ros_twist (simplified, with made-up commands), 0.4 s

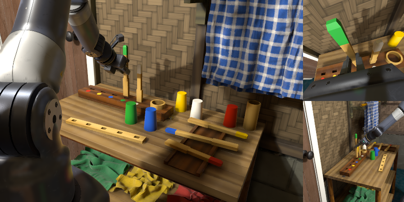R 676 246 158, 79 1 -62, 1 -100 0, 16. Base. Camera -135 -358 466, 79 46 -40, 51 -86 2

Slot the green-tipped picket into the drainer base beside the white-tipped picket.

twist: {linear: {x: 0.002, y: -0.002, z: -0.009}, angular: {x: 0.01, y: -0.02, z: 0.00}}
gripper: {position: 0.008}
cmd_vel: {linear: {x: 0.000, y: 0.000}, angular: {z: 0.000}}
